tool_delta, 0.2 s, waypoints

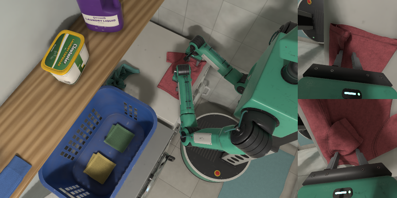R 272 1387 809, 5 100 -2, -83 5 55, 54. L 183 1386 627, 5 100 -2, -86 6 50, 29. Base. Camera 1403, -2 93 36, 100 2 0

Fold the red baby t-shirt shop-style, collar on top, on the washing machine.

R500500501501500499500 L500500502500500500500 B500499500
